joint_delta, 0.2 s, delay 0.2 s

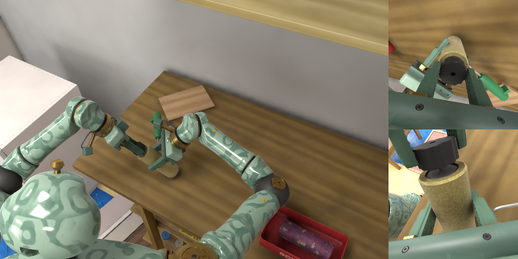R joints 84 49 -64 99 -93 81 -71, 555 -127 876, -1 72 -69, 100 1 -1, 52. L joints 97 9 -62 83 -123 101 159, 555 -86 949, -1 -55 -84, 87 40 -27, 41. Torso joints 172. Base. Camera -103 -260 1778, 65 -1 -76, -8 -99 -6

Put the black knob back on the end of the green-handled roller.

R493500503499505493494490 L511501476494524475333490 B500500500
